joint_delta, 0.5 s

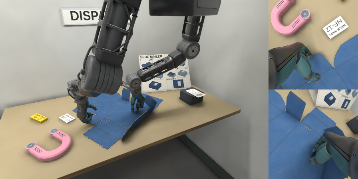R joints 0 7 -57 75 -6 -84 146, 256 -31 24, -1 34 -94, 3 -94 -34, 10, tips 15 29 125, 15 66 126, 6 44 75, -10 40 66. L joints 1 23 -28 77 32 -66 109, 392 190 53, 2 -73 -69, 2 -69 73, 42, tips 15 -9 124, 15 -89 125, 6 -43 75, -10 -40 67. Torso joints 625. Base. Camera -262 647 577, 55 -72 -43, -79 -61 0

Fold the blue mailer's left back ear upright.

R500502501489503514498509t500500500i498518501m500500500r500500501 L487505503577494449535484t500500500i501513500m500499500r500500500 B500500500
